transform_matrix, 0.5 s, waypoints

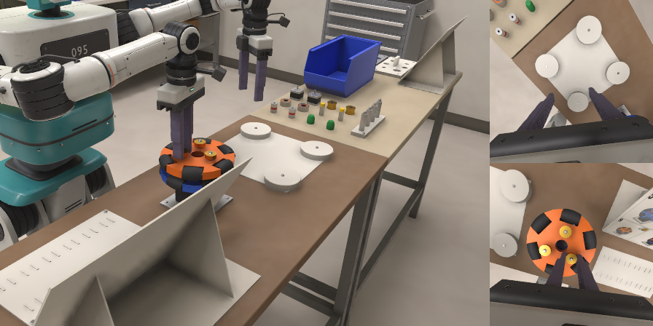R 429 19 1016, 0 0 -100, 11 -99 0, 26. L 409 373 1052, 0 0 -100, 83 -56 0, 87. Base. Camera 1008 -764 1520, -41 78 -48, 87 49 6
right matrix: 0.993 0.114 0.003 0.429 0.114 -0.993 0.002 0.019 0.003 -0.002 -1.000 1.016; gripper: 0.026
left matrix: 0.557 0.831 0.000 0.409 0.831 -0.557 -0.001 0.373 -0.001 0.001 -1.000 1.052; gripper: 0.087
base: 0.000 0.000 0.000

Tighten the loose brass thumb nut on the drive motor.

right matrix: 0.574 -0.819 0.003 0.429 -0.819 -0.574 -0.002 0.019 0.003 -0.002 -1.000 1.016; gripper: 0.014
